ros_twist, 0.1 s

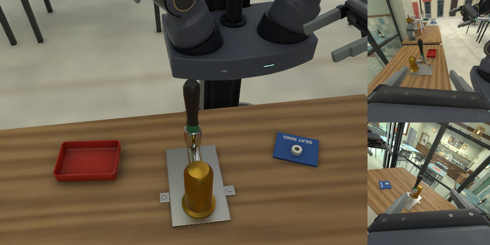R 293 -351 344, 93 30 -21, 36 -77 53, 110. L 457 33 276, 5 -93 -36, -99 0 -14, 110. Camera 973 -305 658, -68 8 -73, 16 99 -4

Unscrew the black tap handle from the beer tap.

right_twist: {linear: {x: 0.071, y: 0.048, z: -0.008}, angular: {x: -0.51, y: 0.07, z: 0.49}}
right_gripper: {position: 0.110}
left_twist: {linear: {x: 0.073, y: -0.072, z: -0.079}, angular: {x: 0.45, y: 0.27, z: 0.36}}
left_gripper: {position: 0.070}
